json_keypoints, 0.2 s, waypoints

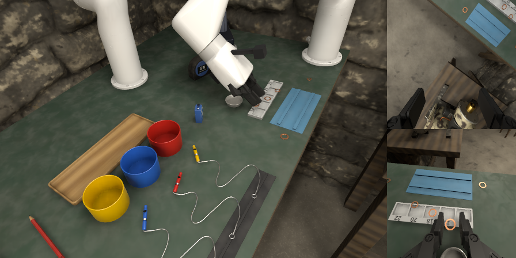R 278 41 45, 36 62 -70, 86 -51 0, 28. L 453 324 229, 6 -15 -99, -100 2 -7, 89. Camera 834 -130 470, -72 0 -69, 8 99 -9
{"right": {"points": [234.1, -33.4, 128.7, 257.0, 52.8, 44.9, 298.1, 28.4, 44.8]}, "left": {"points": [445.3, 342.3, 347.7, 398.5, 325.5, 225.6, 507.2, 322.9, 232.9]}}

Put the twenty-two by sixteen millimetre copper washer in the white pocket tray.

{"right": {"points": [233.1, -32.5, 122.7, 256.0, 53.7, 38.9, 297.1, 29.4, 38.8]}}
